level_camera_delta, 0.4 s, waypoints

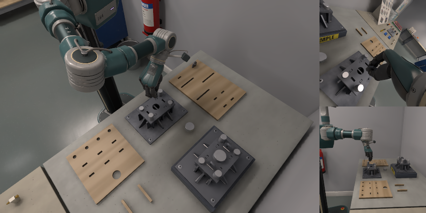R -37 633 465, -3 100 -7, -50 -7 -86, 1, tips 15 38 124, 24 53 125, 7 54 125, -10 42 56, -22 42 51. Base. Camera 1641, -2 84 53, 100 2 0

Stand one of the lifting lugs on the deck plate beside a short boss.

R471540453499531500499t503520492i497491496m498491496r500500500l500500500 B500500500
